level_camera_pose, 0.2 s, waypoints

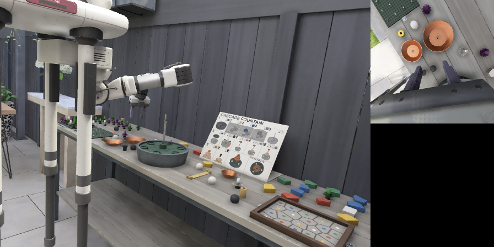R -261 252 1513, -16 95 27, 87 0 49, 51. Base. Camera 446, 2 17 98, 99 -11 0
R435563628484595527587500549051 B500500500

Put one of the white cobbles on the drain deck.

R426569637486597521584501554051
